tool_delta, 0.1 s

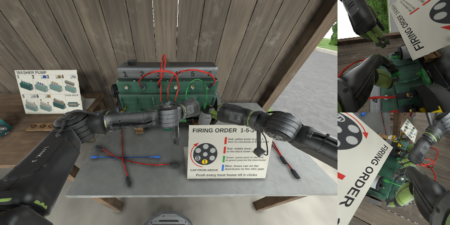R 249 349 394, 19 46 87, -98 4 19, 68, tips 15 5 124, 24 88 125, 6 88 125, -10 40 66, -22 39 60. L 93 362 436, -5 55 83, -99 11 -13, 8, tips 16 -33 124, 25 -57 125, 7 -56 125, -10 -43 56, -22 -42 51. Base. Head 0 41. Camera 673, 0 66 75, 100 0 0

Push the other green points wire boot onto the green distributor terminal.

R499458499499499501501t500500500i500500500m500500500r500500500l500500500 L507493522491504493492t502477491i497511496m499511494r500501501l500500500 B500500500
